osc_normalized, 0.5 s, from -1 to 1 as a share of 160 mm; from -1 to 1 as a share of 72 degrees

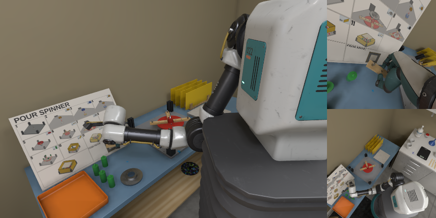R 473 -329 67, 0 0 -100, 26 -97 0, 9, tips 18 30 106, 18 63 108, 7 45 63, -10 42 56, -22 42 51. Base. Camera 230 364 573, 4 -90 -44, -100 -2 -5

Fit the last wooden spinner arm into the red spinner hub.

[0.006, -0.112, 0.086, -0.001, -0.002, 0.279, 1.00, 0.000, 0.000, 0.000, 0.000, 0.000, 0.000, 0.000, 0.000, 0.000, 0.000, 0.000, 0.000, 0.000, 0.000, 0.000, 0.000, 0.000, 0.000]
